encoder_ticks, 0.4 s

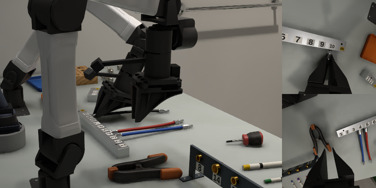R joints 19 -1 106 76 90 23, 266 -210 919, -2 0 -100, 8 100 0, 21. L joints 36 36 88 79 84 43, 265 92 823, -37 15 -92, -10 97 20, 11. Camera -97 -1124 1278, 36 88 -30, 93 -37 2
2263,2041,3251,2912,3067,2312,21,2459,2457,3048,2947,3006,2538,11

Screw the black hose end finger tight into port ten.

2263,2041,3251,2912,3067,2312,21,2468,2478,3022,2975,3024,2557,0
